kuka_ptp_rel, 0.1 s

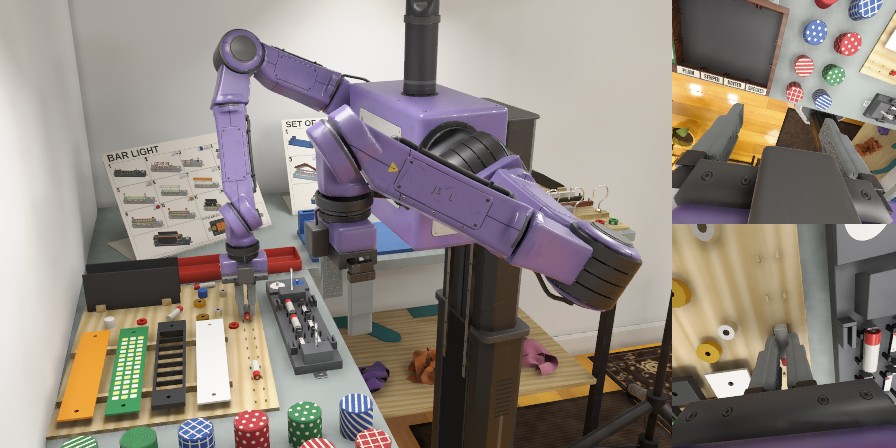R joints 121 10 24 121 -75 -29 10, 372 -141 852, 0 0 -100, -99 12 0, 13. L joints 154 102 51 124 -18 -157 95, 350 422 1132, 0 0 -100, 0 -100 0, 94. Torso joints 818. Base. Camera 613 1154 1540, -30 -88 -36, -94 33 -1

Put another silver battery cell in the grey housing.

R: PTP_REL {A1 0.57, A2 0.43, A3 1.43, A4 0.77, A5 0.75, A6 -1.83, A7 -4.56}
R: GRIP(0.0)
L: PTP_REL {A1 0.05, A2 -0.01, A3 -0.08, A4 -0.05, A5 -0.06, A6 0.05, A7 -0.08}
